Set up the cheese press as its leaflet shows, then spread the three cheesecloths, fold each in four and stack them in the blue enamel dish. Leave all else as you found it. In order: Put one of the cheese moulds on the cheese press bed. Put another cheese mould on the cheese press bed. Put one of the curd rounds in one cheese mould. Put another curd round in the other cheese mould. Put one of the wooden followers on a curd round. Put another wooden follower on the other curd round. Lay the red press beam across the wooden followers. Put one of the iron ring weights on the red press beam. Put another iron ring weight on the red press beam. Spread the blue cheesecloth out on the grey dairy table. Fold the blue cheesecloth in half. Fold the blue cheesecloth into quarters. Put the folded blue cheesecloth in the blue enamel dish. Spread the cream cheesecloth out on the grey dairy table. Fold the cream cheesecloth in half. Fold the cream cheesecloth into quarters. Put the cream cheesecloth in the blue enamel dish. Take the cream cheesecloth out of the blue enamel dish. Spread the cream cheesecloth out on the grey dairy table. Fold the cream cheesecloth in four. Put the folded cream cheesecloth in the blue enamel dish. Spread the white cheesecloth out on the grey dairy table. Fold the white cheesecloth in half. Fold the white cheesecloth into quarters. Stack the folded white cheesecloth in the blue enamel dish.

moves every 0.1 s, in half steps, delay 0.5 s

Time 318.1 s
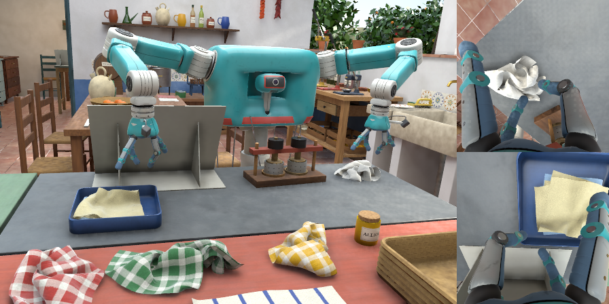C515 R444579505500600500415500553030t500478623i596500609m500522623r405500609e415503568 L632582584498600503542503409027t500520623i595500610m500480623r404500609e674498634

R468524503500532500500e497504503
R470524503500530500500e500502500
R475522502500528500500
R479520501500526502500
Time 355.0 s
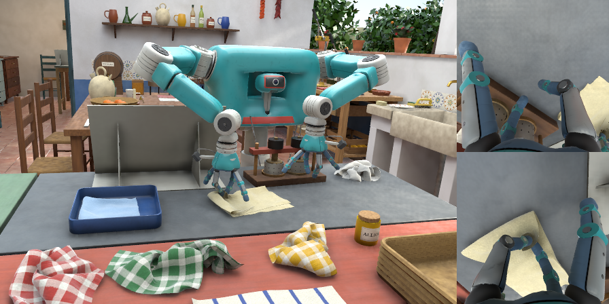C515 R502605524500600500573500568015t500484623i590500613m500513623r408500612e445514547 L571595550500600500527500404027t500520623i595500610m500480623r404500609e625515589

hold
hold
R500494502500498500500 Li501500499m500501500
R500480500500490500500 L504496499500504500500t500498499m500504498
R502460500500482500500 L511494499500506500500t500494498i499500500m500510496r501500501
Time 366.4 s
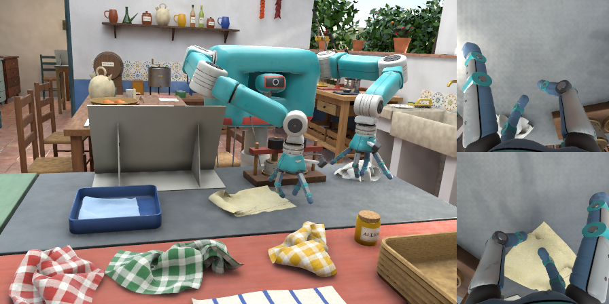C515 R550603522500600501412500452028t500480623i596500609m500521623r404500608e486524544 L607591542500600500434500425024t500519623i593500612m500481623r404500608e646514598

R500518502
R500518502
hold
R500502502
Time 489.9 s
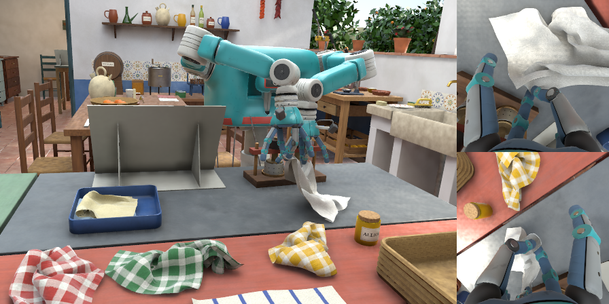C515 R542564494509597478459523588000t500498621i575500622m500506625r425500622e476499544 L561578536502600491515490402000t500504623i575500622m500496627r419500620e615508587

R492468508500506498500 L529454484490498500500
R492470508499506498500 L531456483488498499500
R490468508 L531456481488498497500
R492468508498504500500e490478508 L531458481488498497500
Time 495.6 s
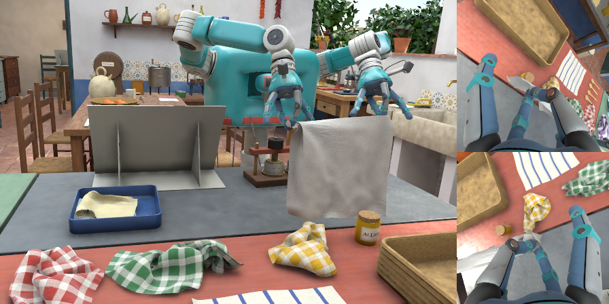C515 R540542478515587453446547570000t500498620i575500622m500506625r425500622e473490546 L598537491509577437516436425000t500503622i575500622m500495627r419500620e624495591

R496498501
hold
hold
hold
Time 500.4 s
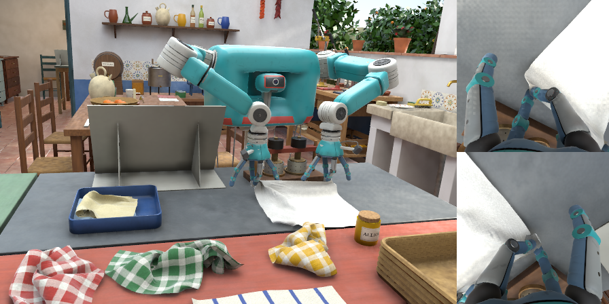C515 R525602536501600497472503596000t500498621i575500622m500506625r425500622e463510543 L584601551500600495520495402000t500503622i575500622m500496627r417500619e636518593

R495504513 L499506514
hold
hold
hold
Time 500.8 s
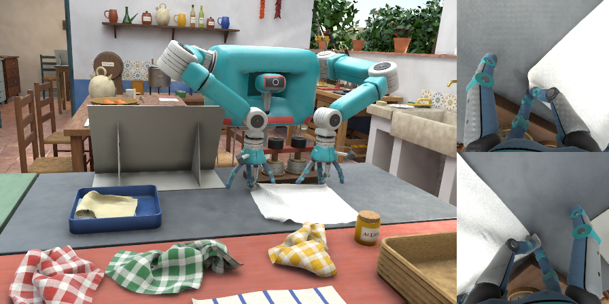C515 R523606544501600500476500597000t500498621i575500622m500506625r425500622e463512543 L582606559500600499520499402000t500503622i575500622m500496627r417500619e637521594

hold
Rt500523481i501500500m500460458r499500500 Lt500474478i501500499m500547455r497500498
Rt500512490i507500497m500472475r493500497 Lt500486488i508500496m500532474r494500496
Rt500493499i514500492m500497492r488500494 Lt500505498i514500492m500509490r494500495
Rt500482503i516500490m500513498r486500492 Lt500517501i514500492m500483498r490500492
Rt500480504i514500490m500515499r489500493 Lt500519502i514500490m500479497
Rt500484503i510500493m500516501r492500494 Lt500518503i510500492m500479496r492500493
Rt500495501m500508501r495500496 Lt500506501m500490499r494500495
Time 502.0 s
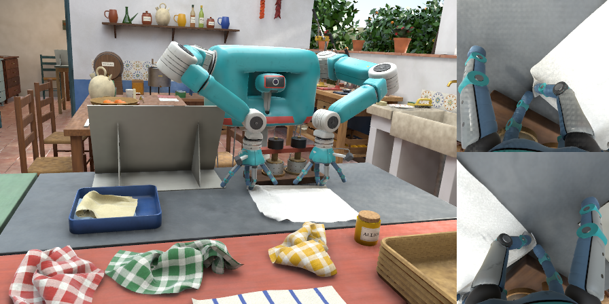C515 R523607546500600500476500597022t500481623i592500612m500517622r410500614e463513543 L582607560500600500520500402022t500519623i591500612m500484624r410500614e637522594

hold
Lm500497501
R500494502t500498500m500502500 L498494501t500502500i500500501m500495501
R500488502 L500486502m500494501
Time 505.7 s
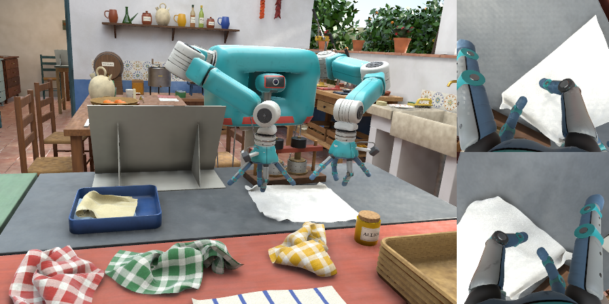C515 R530596514500600500495500600023t500481622i593500611m500518621r406500610e471513542 L589594532500600500524500403032t500523623i597500608m500477623r404500608e628520590

R513506472500532500500i504500496
R510508478498532500500
R509516480498522500500
R509524482500510500500
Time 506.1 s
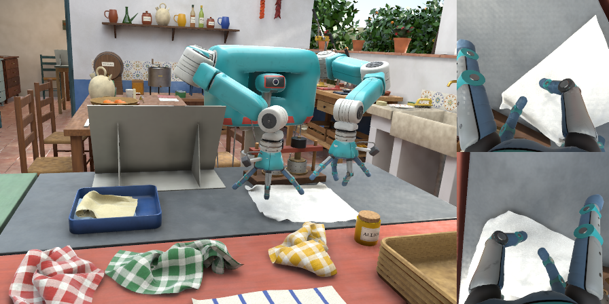C515 R533599507500600500519500598029t500479623i592500612m500521623r404500609e478517542 L589594532500600500524500403032t500523623i597500608m500477623r404500608e628520590

R507528487500504500500
R504526493
R503520497498502501500
R500514498
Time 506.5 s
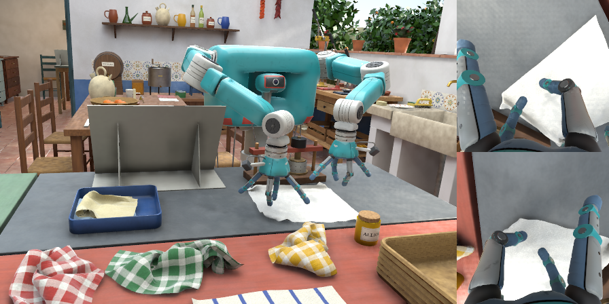C515 R536601501500600500541500591029t500479623i592500612m500521623r404500609e484522544 L589594532500600500524500403032t500523623i597500608m500477623r404500608e628520590

R500506502500502500500
Rt500499501
R500504502
hold
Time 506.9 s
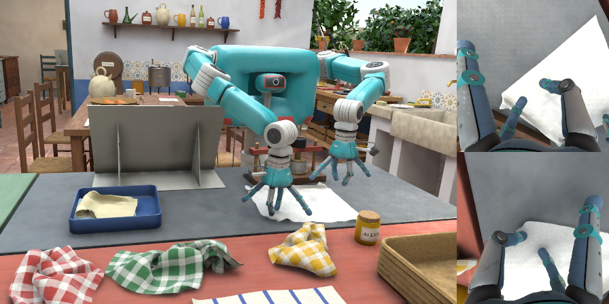C515 R537607498500600500544499590029t500479623i592500612m500521623r404500609e489527545 L589595532500600500524500403032t500523623i597500608m500477623r404500608e628520590

Rt500498501m500501500
Rt500502501m500497501
Rt500503501m500496501
Rt500504500m500496500
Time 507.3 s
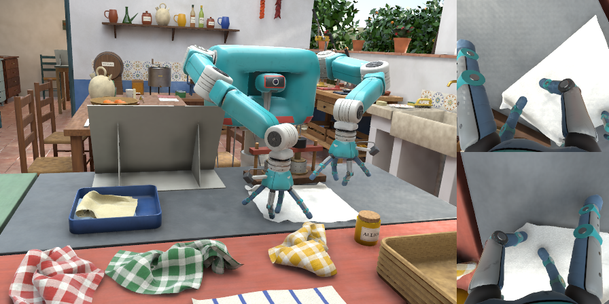C515 R537608497500600500545500589028t500480622i592500612m500521623r404500609e490528546 L589594533500600500524500403032t500523623i597500608m500477623r404500608e628520590

Rt500504500m500495500
Rt500504500m500495500
R497504503t500503501
Rt500503501m500496500
Rt500503501m500496500
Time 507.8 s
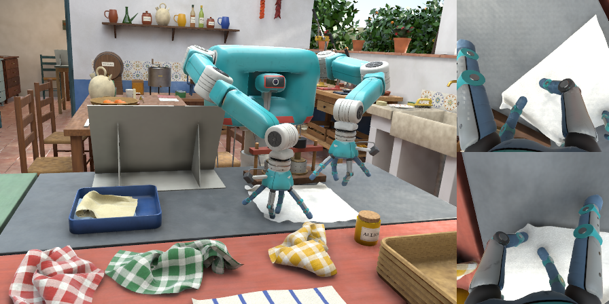C515 R538608497500600500545500589022t500482623i592500612m500518623r404500609e490528546 L589594533500600500524500403032t500523623i597500608m500477623r404500608e628520590

Rt500503501m500496500
Rt500503501m500496501
Rt500503501m500496501
Rt500504501m500495500
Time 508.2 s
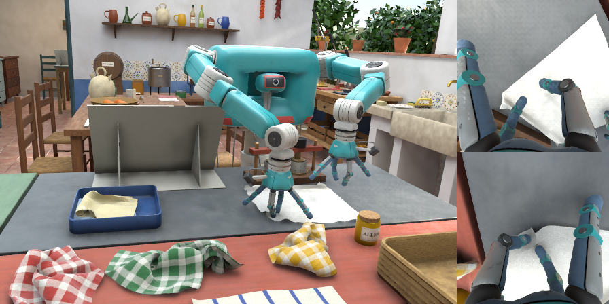C515 R538608497500600500545500589011t500488622i592500612m500513623r404500609e490528546 L589594533500600500524500403032t500523623i597500608m500477623r404500608e628520590

Rt500504501m500494501
Rt500501500m500494501
Rt500513492i503500498m500479487r502500502
Rt500526481i501500500m500466470r504500504
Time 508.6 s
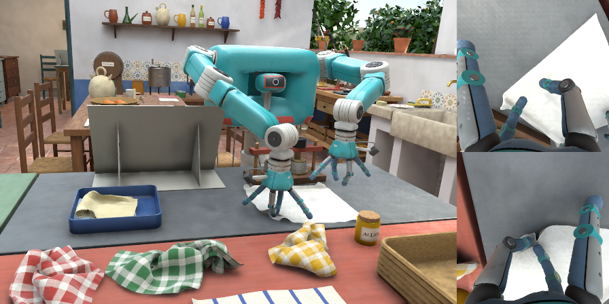C515 R537608497500600500545500589002t500493623i592500612m500508623r404500609e490528546 L589594533500600500524500403032t500523623i597500608m500477623r404500608e628520590

Rt500534472i497500502m500460455r505500504
Ri494500505m500459456r505500504
Rt500532473i494500504r505500504
Ri497500502r505500504
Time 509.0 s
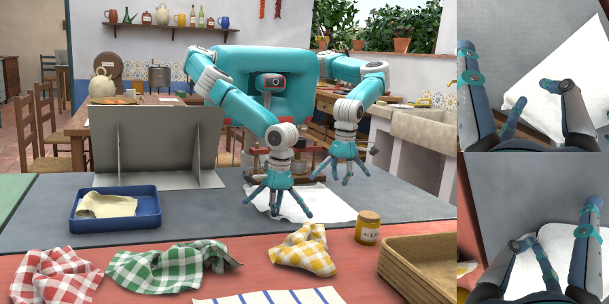C515 R538607497500600500545500589000t500493625i592500612m500506626r404500609e490528546 L589594533500600500524500403032t500523623i597500608m500477623r404500608e628520590

Ri498500501r506500504
R497506503i496500503r506500504
R497502503495498503500i495500503
R496496501490498506500r505500503
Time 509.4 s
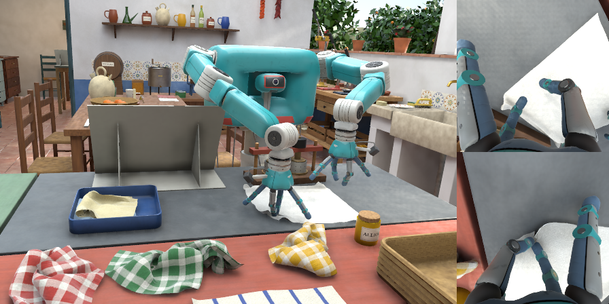C515 R538608497500600500545500589000t500494624i588500615m500506625r409500613e490528546 L589594533500600500524500403032t500523623i597500608m500477623r404500608e628520590

R494488499488500507500i499500500
R497480495484500506500i499500500
R497476495482500508500i498500501r502500501
R495478495481500510500i496500502r502500501
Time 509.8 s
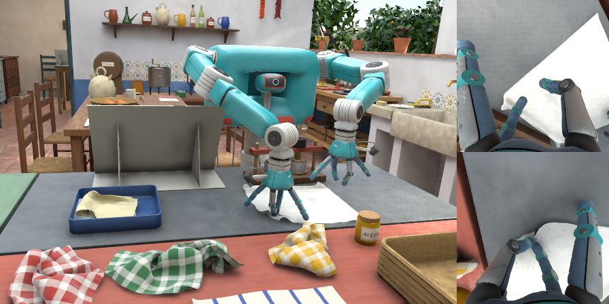C515 R538608497500600500545500589000t500494624i585500618m500506625r415500617e490527545 L589594533500600500524500403032t500523623i597500608m500477623r404500608e628520590

R498482493479500511500i496500502e508468502
R498484493479500511500r502500501
R496482493479500511500i498500501
R494482492479500509500i498500501
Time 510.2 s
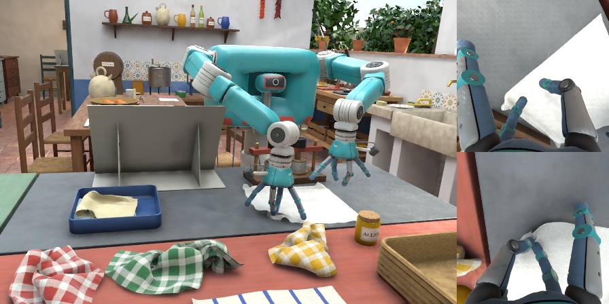C515 R537605496495599490544512589000t500494624i581500619m500506625r419500620e488522544 L589594532500600500524500403032t500523623i597500608m500477623r404500608e628520590

R496482491479500509500
R496486493481500510500r501500500
R497488495486500507500
R497490497491500504500r501500500
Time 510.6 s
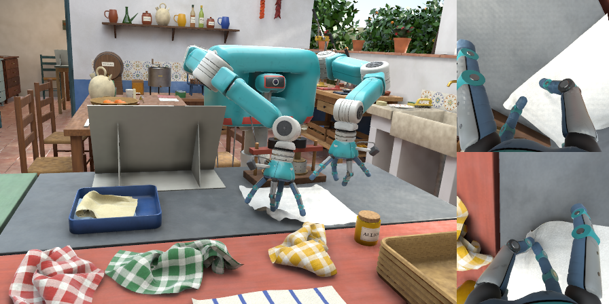C515 R536602494487596474543529586000t500494624i577500621m500506625r421500621e490516544 L589594533500600500524500403032t500523623i597500608m500477623r404500608e628520590

Rr502500501
R500496500498500501500
hold
hold
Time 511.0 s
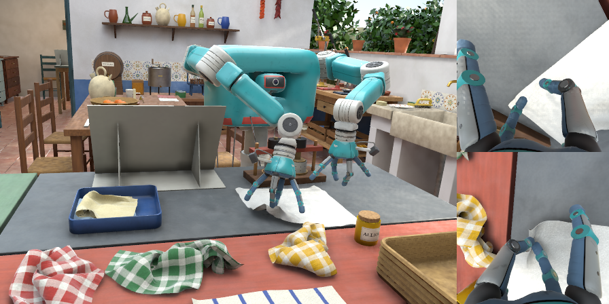C515 R535599492480590461540544580000t500494624i576500622m500506625r423500621e492513545 L589594533500600500524500403032t500523623i597500608m500477623r404500608e628520590

R498502501507500498500
R498508501514500493500
R496514501519500490500
R494518501524500487500
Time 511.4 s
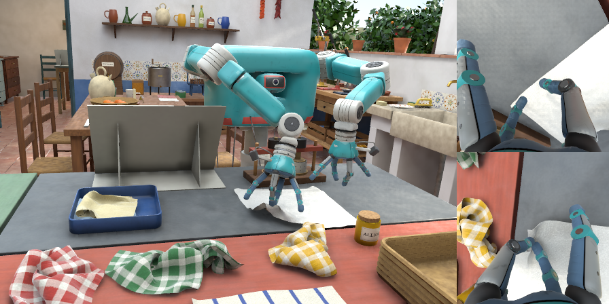C515 R535598491479588458540547579000t500494624i576500622m500506625r424500622e493513545 L589594533500600500524500403032t500523623i597500608m500477623r404500608e628520590

R494518501526500486500
R494518501526500486500
R495518503524500487500
R495516503521500489500
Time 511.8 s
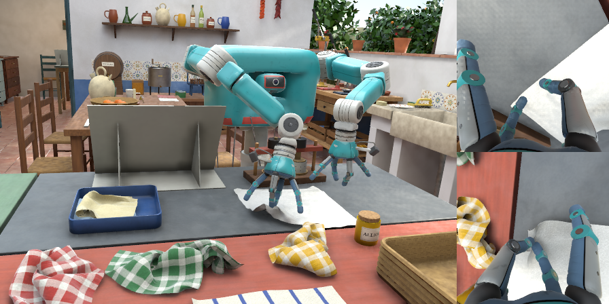C515 R535600491482592464541540582000t500494624i576500622m500506625r425500622e491515545 L589594533500600500524500403032t500523623i597500608m500477623r404500608e628520590

R498512501516500492500
R498506500512500495500
R498502501507500498500
hold
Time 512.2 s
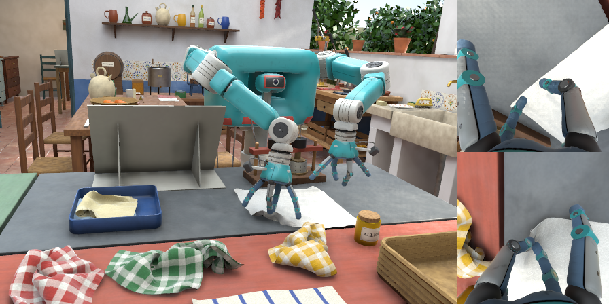C515 R533605491491598482544520588000t500494624i576500622m500506625r425500622e489523544 L589594533500600500524500403032t500523623i597500608m500477623r404500608e628520590

hold
R500498502
Rt500531474m500460458
Rt500521483i505500497m500469472r495500497
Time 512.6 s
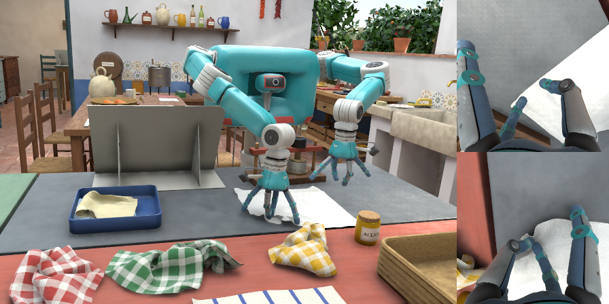C515 R533607491497600494545507589000t500494624i576500622m500506625r425500622e490527545 L589594532500600500524500403032t500523623i597500608m500477623r404500608e628520590

Rt500501495i514500492m500494491r486500492
Rt500485499i515500491m500514498r485500491
Rt500482500m500518499
Rt500482501i508500494m500520501r490500492
Rt500492501i507500494m500510502
Rt500499500
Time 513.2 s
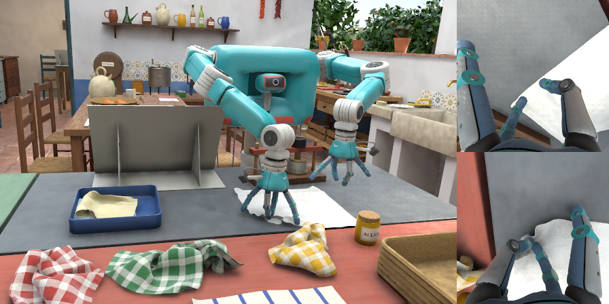C515 R533608492497600494545507589000t500494623i580500620m500506624r420500620e490527545 L589594533500600500524500403032t500523623i597500608m500477623r404500608e628520590

Rm500499500
Rt500507498i500500499m500491497r501500501
Rt500511495i497500502m500484493r504500503
Rt500509496i495500504m500487494r505500504
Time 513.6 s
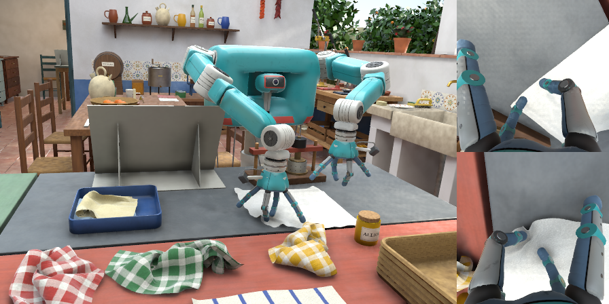C515 R533608492497600494545507589034t500476623i594500611m500523622r406500611e490527545 L589594533500600500524500403032t500523623i597500608m500477623r404500608e628520590

Rt500504499i495500504m500495498r505500504
Rt500492504i507500494m500511505r497500498
R500494502
R500488502502498499500i508500494r495500496 L497498497
R499478504504496499500i503500497 L495500495
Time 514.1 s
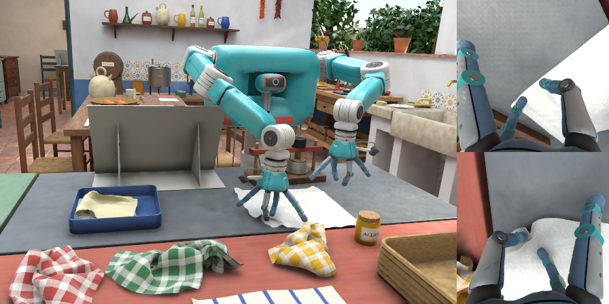C515 R533608492497600494545507589016t500484620i591500613m500513619r407500611e490527545 L589594532500600500524500403032t500523623i597500608m500477623r404500608e628520590

R499468506505494497500i502500498 L494502492
R498462510507490498500 L492504490
R496464516507486498500m500501500 L490504489
R495472521505482497500i501500499 L490504489
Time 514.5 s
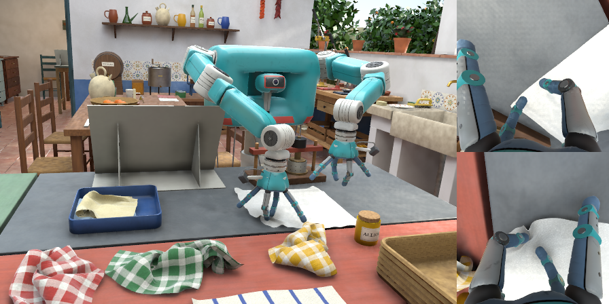C515 R533607492497600494545506589027t500479623i593500611m500519622r405500610e490527545 L589595532500600500524500403032t500523623i597500608m500477623r404500608e628520590

R494480525502474499500 L493504488
R493486529502466500500 L492504490
R492490533502464500500 L492504490
R489490534500464498500 L491504487
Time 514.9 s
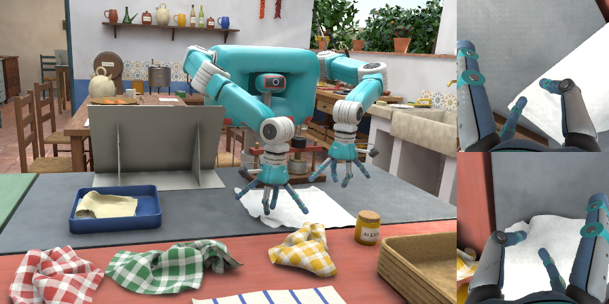C515 R533601493499600498539502592031t500478623i595500609m500522623r404500608e486522544 L588596530500600500524500403032t500523623i597500608m500477623r404500608e624522589

R489490534500464498500 L491502487
R489490534500464500500 L490502489
R492490533500468500500 L492502490
R493492529500472500500 L494502492
